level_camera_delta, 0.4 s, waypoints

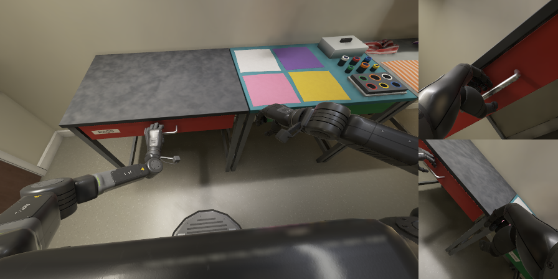R 199 459 350, -8 99 15, -45 -17 87, 30, tips 15 24 124, 21 69 125, 4 69 125, -12 69 122, -27 71 110. L -243 657 474, -7 64 76, 7 77 -64, 33, tips 15 -22 125, 22 -70 126, 4 -70 125, -12 -70 122, -27 -73 109. Base. Head -5 56. Camera 1412, 0 84 55, 100 0 0

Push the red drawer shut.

R500500500500500500512t500492500i500508500m500509500r500509500l500509500 L501494491500500500499t500499500i500500500m500500500r500499500l500500500 B500500500 E501500
